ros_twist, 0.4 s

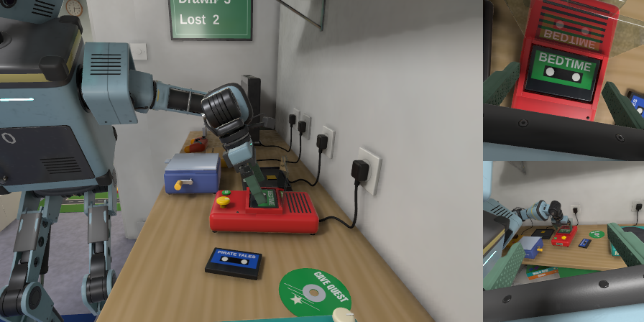R 443 -90 424, -9 99 -7, 99 10 8, 110. L 338 589 90, 10 41 -91, 96 -27 -1, 110. Camera 912 408 366, -92 22 -33, 23 97 0

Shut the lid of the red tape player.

right_twist: {linear: {x: 0.000, y: 0.000, z: 0.000}, angular: {x: 0.00, y: 0.00, z: 0.00}}
right_gripper: {position: 0.110}
left_twist: {linear: {x: 0.003, y: 0.014, z: 0.135}, angular: {x: 0.44, y: -0.13, z: -0.01}}
left_gripper: {position: 0.110}
